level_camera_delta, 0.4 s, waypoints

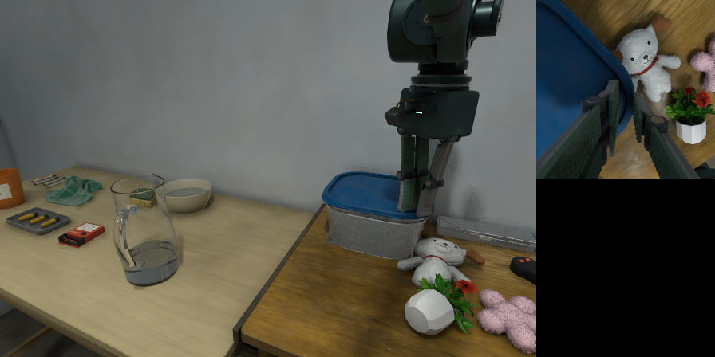R 289 256 539, 1 100 0, 32 -1 -95, 18. Camera 1297, 0 36 93, 100 1 0

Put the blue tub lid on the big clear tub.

R500510501500500500483
